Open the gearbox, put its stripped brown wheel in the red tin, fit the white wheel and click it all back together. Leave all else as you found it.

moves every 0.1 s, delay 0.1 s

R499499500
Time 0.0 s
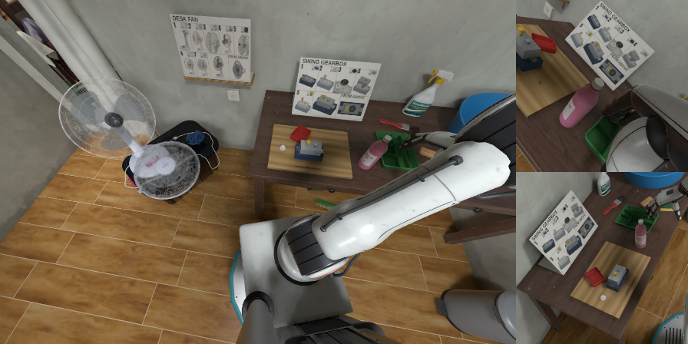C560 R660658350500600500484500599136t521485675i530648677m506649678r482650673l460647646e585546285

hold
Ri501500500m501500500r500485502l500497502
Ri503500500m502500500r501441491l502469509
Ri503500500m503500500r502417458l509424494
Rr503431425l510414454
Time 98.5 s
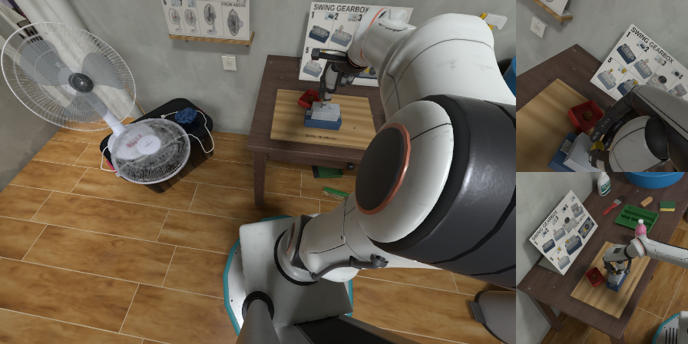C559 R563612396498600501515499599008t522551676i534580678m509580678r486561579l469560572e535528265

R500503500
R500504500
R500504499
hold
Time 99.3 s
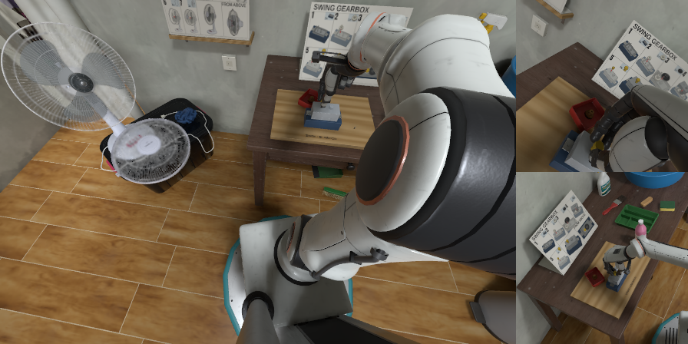C559 R563614396497600500515500599008t522551676i534580678m509580678r486561579l469560572e535528266

R500509500
R500508499t499522492m500488494
R500508499t500525491i498488496m500487494
R500507499499500500500t500528490i497487495m499486493
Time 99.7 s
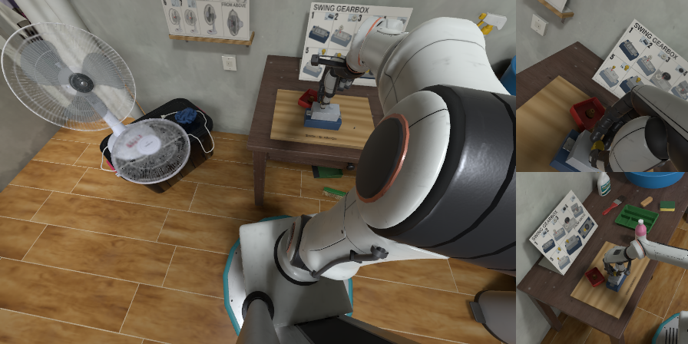C559 R563616396497600501515499599008t522550676i534580678m509580678r486561579l469560572e535528267

Rt500529489i497486495m499485493
hold
hold
R500504499
R500501499
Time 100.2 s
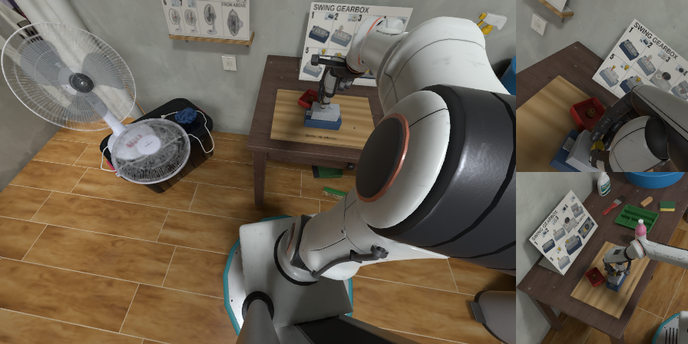C559 R563616396497600501515500599008t522551676i534579678m509580678r486561579l469560572e535528267

R500498500
R500497500
R500497499
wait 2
R500499499
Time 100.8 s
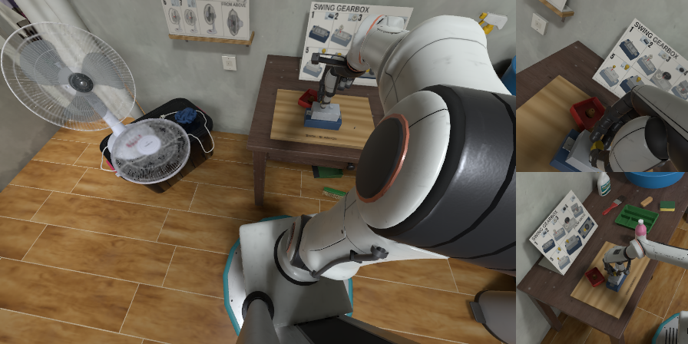C559 R563616396497600500515500599008t522551676i534580678m509580678r486561579l469560572e535528266

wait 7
Rt501527490
R500498500t500513496i498493498m499493497
R500497500t500499500i500501500m500500501
Rm500501500
Rt500499500i500502500m500502500
R500498499t500499500i500502500m500502499r501500500l499500500
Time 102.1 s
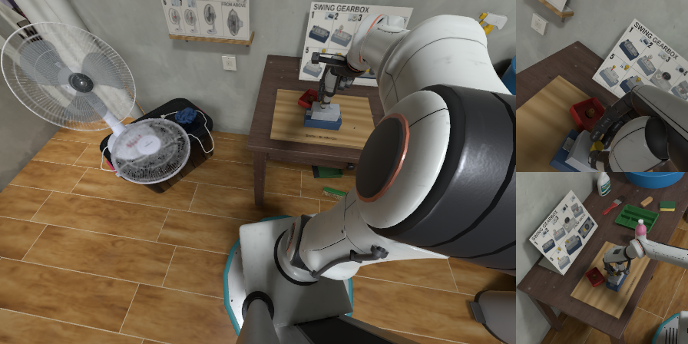C559 R563615396497600500515501599012t522548677i535582679m509582679r486561579l469560572e535528266

R500497499t500497499i500503499m500503499
R500492500t500491500i500510499m500510499r500499502l500499502
R500485500t500487500i499514500m500515499r499497509l502497507
R500474500500500499500t500484500i499517500m500517499r499498506l502496507
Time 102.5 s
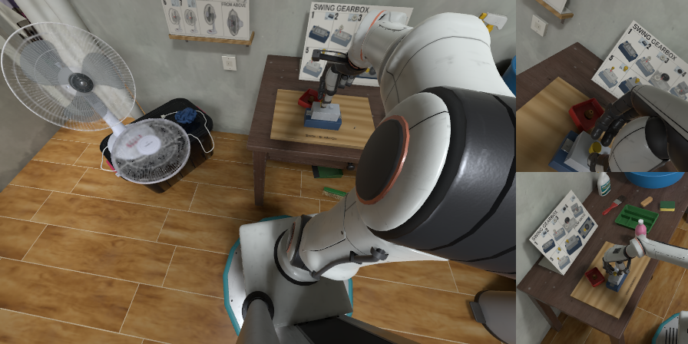C559 R563613396497600500515500599026t522542676i535589678m509590678r487560581l468559573e535528266

R500466500t500484500i499515500m500515500r500499504l501498507
R500461500500500499500t500491500i500510500r500498505l500500504
R500461500l500501504
R500466500499500499500m500501500r500498504l501500503
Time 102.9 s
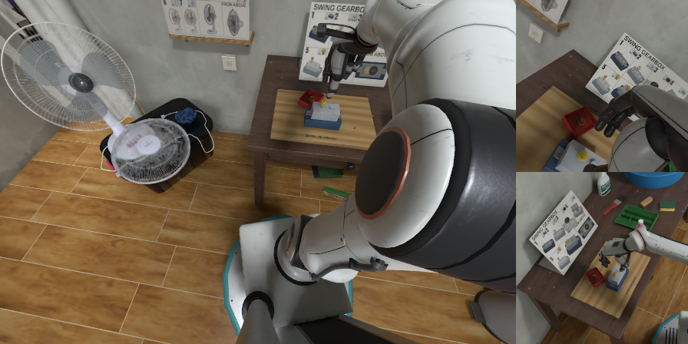C559 R563598396499600501515500599059t521526676i534606678m509607678r486557589l469556582e534528264

R500474500r500500503
R500486500
Rr500501502l500500501
hold
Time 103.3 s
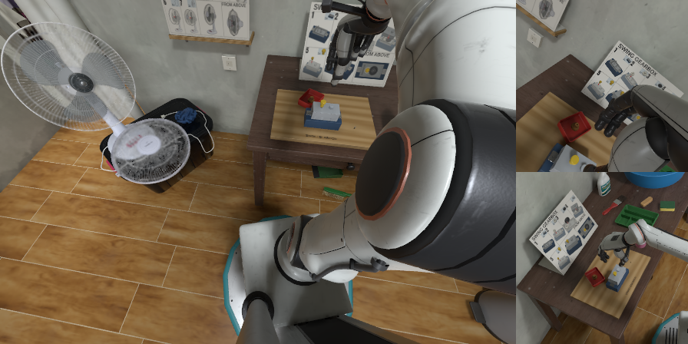C559 R563589396500600500515500599060t521526676i534607678m509607678r486556593l470556584e534528264

hold
hold
hold
hold
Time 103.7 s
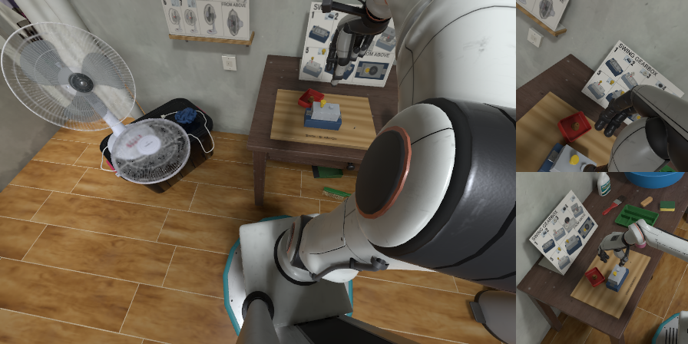C559 R563589396500600500515500599060t521526676i534607678m509607678r486557594l469556585e534528264

hold
hold
hold
hold
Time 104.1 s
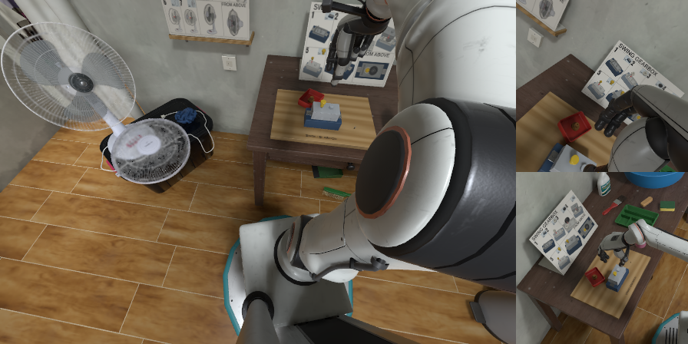C559 R563589396500600500515500599060t521526676i534607678m509607678r486557594l469556585e534528264

done
